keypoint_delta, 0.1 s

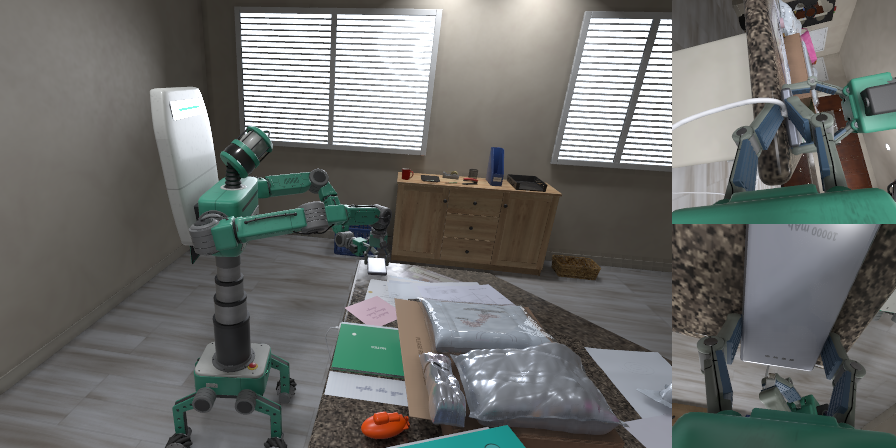R 200 732 1528, 0 100 0, -100 0 7, 76. L 203 734 1609, 61 0 -79, 0 -100 0, 6. Base. Camera 1655, 1 35 94, 100 -4 0

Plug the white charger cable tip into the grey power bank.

R501502509490499501509499500 L500500500500506501500494501 B500500500
